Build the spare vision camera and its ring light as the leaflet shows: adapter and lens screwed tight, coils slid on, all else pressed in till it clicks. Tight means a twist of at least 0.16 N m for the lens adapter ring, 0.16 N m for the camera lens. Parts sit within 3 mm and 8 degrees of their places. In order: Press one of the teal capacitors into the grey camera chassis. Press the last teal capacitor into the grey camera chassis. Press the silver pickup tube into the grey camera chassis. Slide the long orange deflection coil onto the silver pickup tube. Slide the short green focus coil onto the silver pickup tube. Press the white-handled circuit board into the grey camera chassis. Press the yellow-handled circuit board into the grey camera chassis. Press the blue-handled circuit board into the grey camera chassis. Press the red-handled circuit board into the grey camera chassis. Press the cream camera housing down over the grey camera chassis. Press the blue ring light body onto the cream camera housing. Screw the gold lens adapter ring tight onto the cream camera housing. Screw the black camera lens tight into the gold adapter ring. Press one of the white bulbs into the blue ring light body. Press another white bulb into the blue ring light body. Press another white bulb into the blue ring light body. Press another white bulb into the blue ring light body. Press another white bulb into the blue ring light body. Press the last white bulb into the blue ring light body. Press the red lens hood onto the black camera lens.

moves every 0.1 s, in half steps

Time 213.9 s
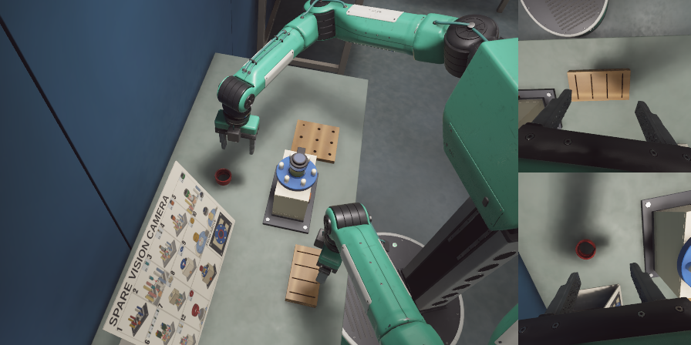C556 R492735426501600500597498477070e552675497 L552734342500600500458500409090e573648256

R444596507
R458598505
R476594502e491534467
R490578501500500504500
R498556500
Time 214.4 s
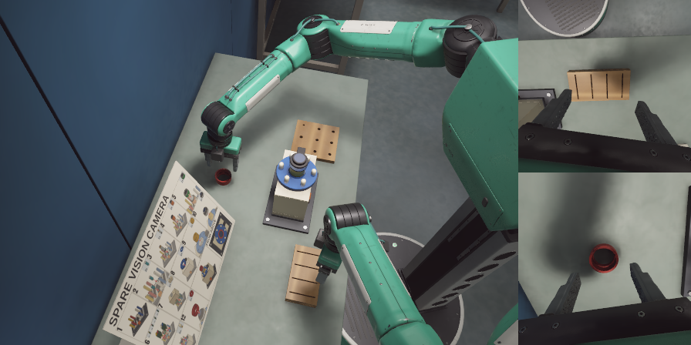C556 R482759427501600500597499477070e550684488 L552734342500600500458500409090e573648256

R502532500
R504512500
hold
hold
hold
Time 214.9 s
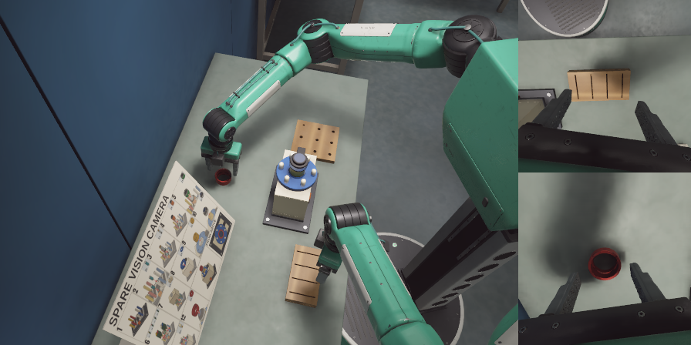C556 R482764427500600500597500477070e550685488 L552734342500600500458500409090e573648256

R502520500
R502540500
R504546498
R502534498
R502518500
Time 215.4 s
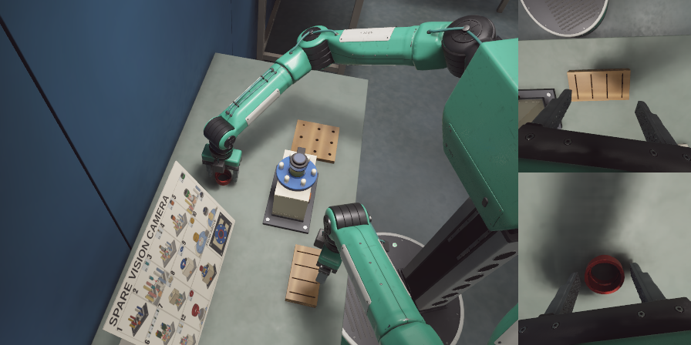C556 R482773427500600500597500477070e551689485 L552734342500600500458500409090e573648256

hold
hold
R502498500500500500460
R502498500500500500460
R502498498500500500460
R504498498500500500460
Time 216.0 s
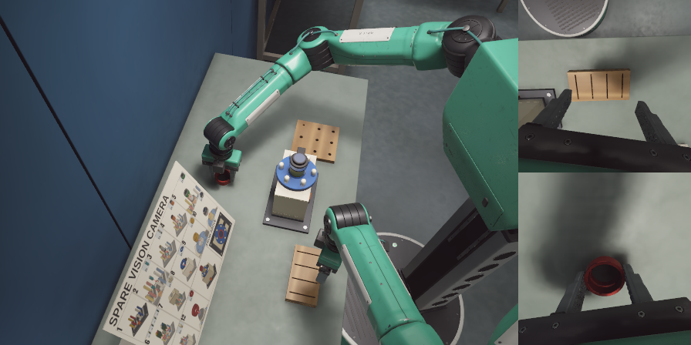C556 R482773427500600500597500477051e551690485 L552734342500600500458500409090e573648256

R504492500500500500490
R504468500500500500490
R508438497500500500490
R519412492e496462522
R531398491
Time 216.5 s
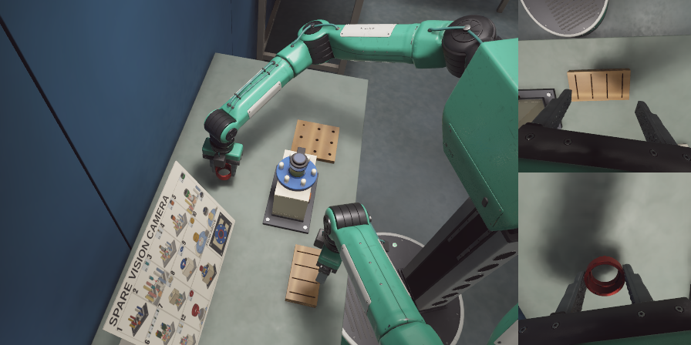C556 R484762427500600500597500477051e551685489 L552734342500600500458500409090e573648256

R543392486
R555398484
R563402479
R568408478
R576412476
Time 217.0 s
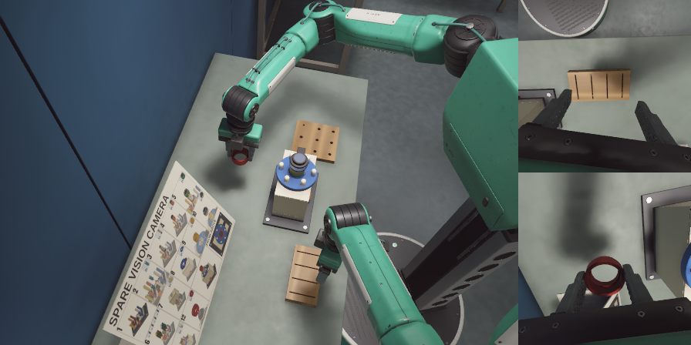C556 R498736422499600500597500477051e553676498 L552734342500600500458500409090e573648256

R580416473e501470514
R584422473502500498500
R588426471
R594434470
R596446470
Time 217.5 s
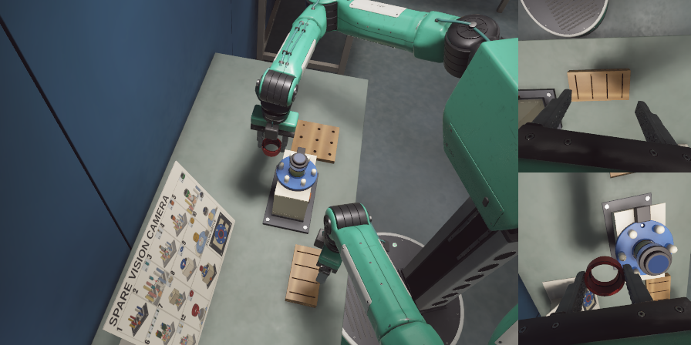C556 R520716415500600500597500477051e554669501 L552734342500600500458500409090e573648256

R594470470
R586496471
R553518482
R523526490
R508520497
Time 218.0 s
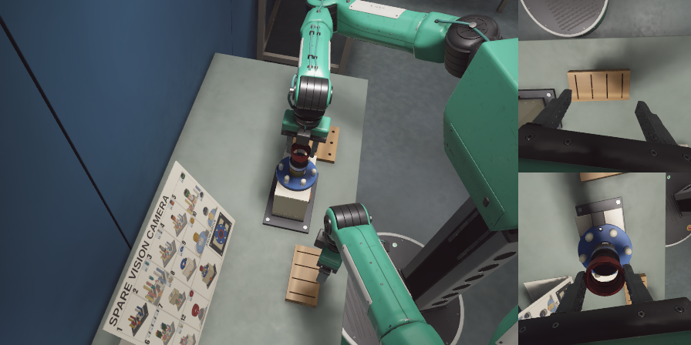C556 R536715410500600500597500477051e554671500 L552734342500600500458500409090e573648256

hold
hold
hold
R502502500
R500506500
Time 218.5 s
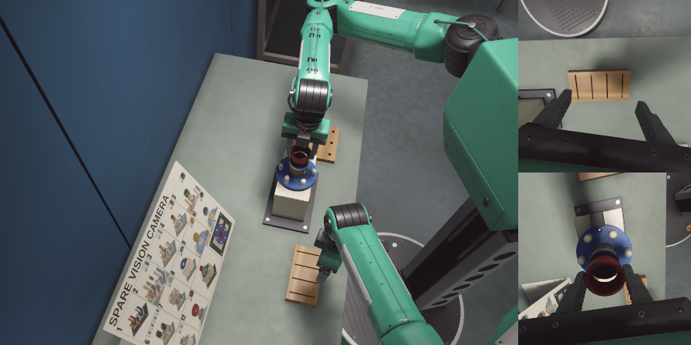C556 R536717410500600500597500477051e554672500 L552734342500600500458500409090e573648256

R502510500
R502512500
R502516500
R502518500
R502516500
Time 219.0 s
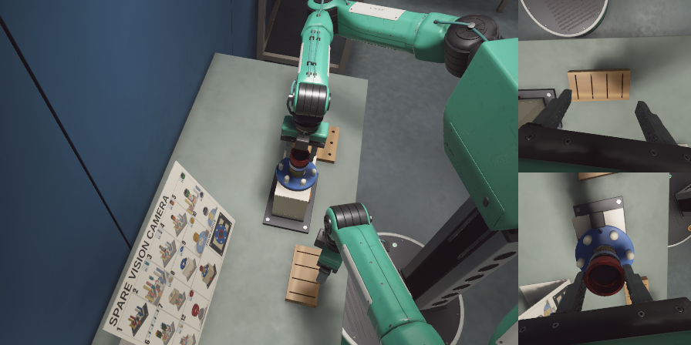C556 R536720410500600500597500477051e555673501 L552734342500600500458500409090e573648256

R502518500
R502520500
R502516500 L500500500
R502506500
R502498500
R502496500
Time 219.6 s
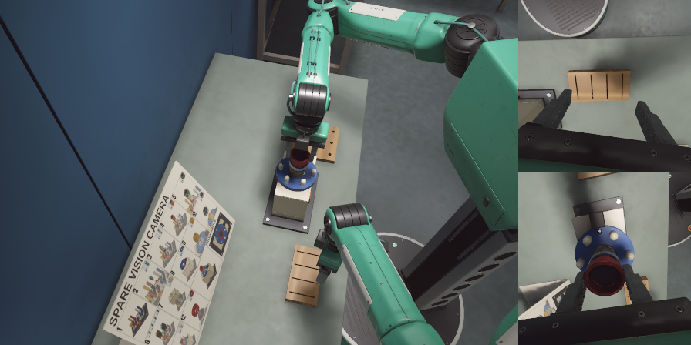C556 R536720410500600500597500477051e555674501 L552735342500600500458500409090e573648256

hold
hold
hold
R502496500502500500511
hold
hold
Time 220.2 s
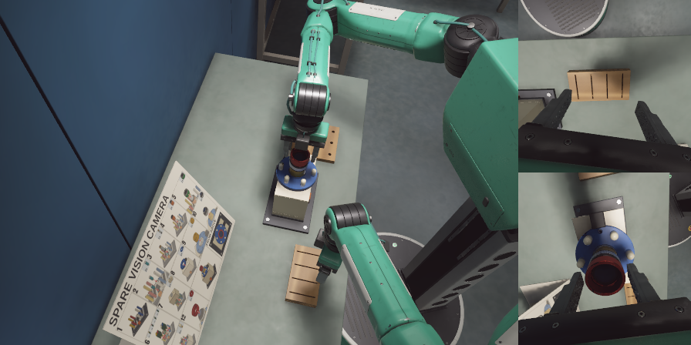C556 R536720410500600500597500477062e555673501 L552734342500600500458500409090e573648256

hold
R504494500
R504474502
R503450508500500500528
R505436534e512462527
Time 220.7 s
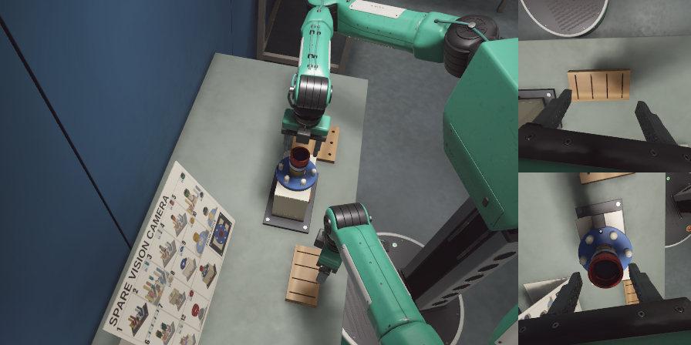C556 R536713412500600500597500477077e555671501 L552734342500600500458500409090e573648256

R505436564e537454555
R507444586
R508456596
R508468600
R508478598500500500500
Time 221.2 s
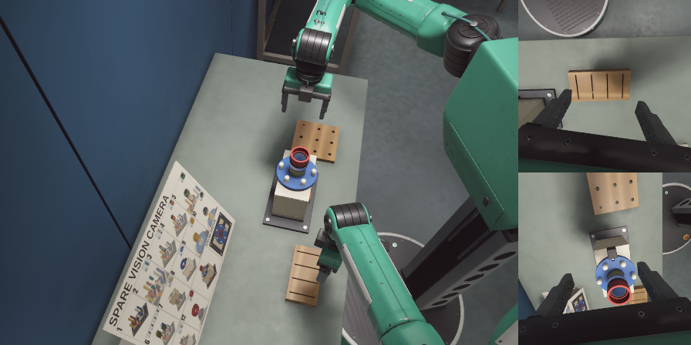C556 R538701436500600500597500477090e571660519 L552734342500600500458500409090e573648256

R507494590
R506508576
R504518548
R502520522500500502500
R502514506
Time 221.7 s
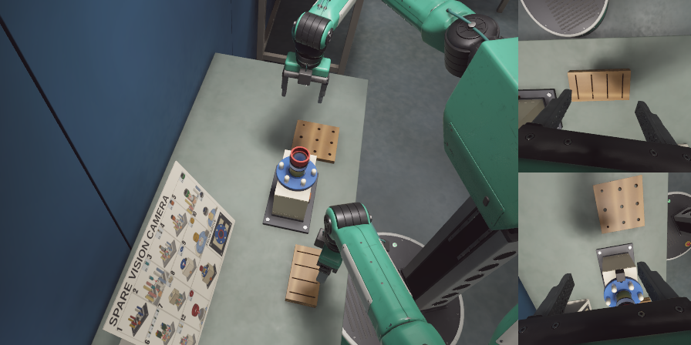C556 R538705450500600500597500477090e587654529 L552734342500600500458500409090e573648256

R502504500
hold
hold
hold
hold
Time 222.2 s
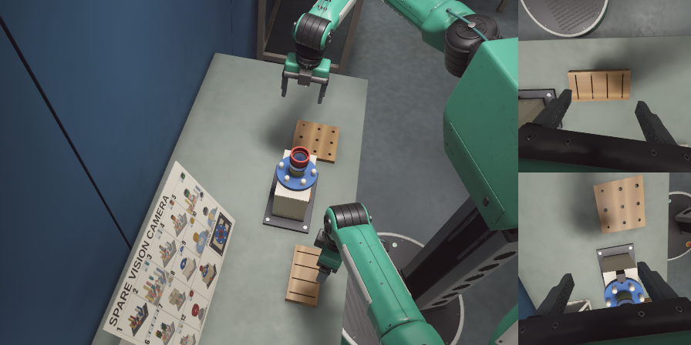C556 R538705450500600500597500477090e588654529 L552734342500600500458500409090e573648256

hold
hold
hold
hold
hold
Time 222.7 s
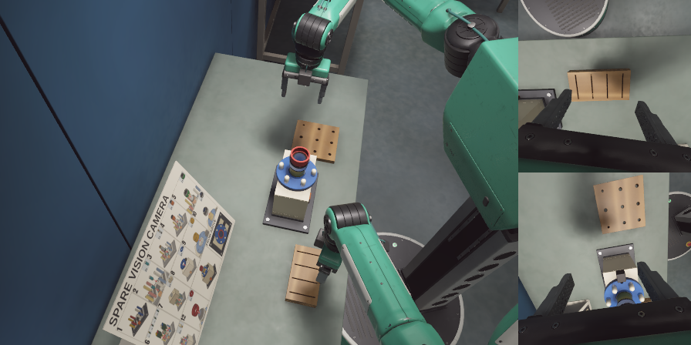C556 R538705450500600500597500477090e588654529 L552734342500600500458500409090e573648256

done
